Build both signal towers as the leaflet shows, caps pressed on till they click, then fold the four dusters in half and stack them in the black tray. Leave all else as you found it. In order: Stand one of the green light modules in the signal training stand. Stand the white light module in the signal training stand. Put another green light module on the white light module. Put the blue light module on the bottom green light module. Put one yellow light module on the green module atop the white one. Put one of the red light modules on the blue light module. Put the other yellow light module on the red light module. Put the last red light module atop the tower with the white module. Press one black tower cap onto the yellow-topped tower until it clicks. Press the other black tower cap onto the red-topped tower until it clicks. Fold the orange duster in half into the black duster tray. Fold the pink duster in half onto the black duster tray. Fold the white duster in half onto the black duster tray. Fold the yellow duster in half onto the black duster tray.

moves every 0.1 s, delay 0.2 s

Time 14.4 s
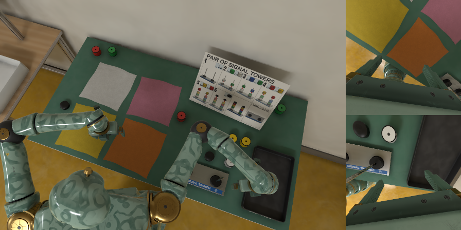C569 R578759266500600500600500509110e527715314 L427746319500600501599500510110e356687304

hold
R500495500
R501487502
R502477503
R502470504 L500499499
R502467505
R503466506
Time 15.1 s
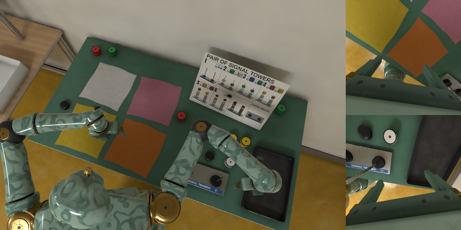C569 R579752267500600500600500509110e527710314 L428746319500600501599500510110e356687304

R503468505
R502471504
R502476503
R501482502
R501489502
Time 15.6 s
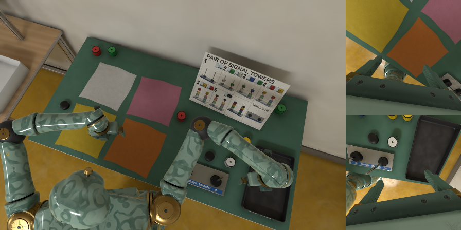C569 R581734270500600500600500510110e526696313 L428746319500600501599500510110e356686304

hold
hold
R500500499
B501501501
B503504502
B505508504
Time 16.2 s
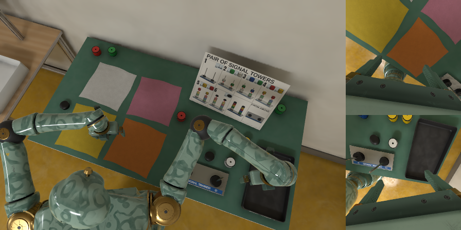C569 R581730271500600500600500510110e525693312 L428746319500600501599500510110e356686304

L498500500 B508513506
B511517507
B513520509
B516524511
B518528513
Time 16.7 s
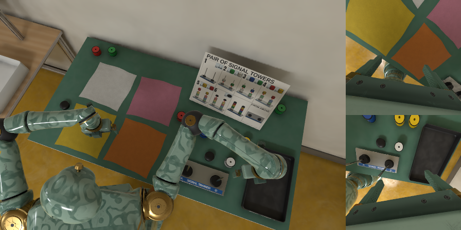C569 R573730277500600500599500512110e518693316 L418746322500600501599500512110e349686306

B519531514
B521533515
B523535516
B524538517
B524539518
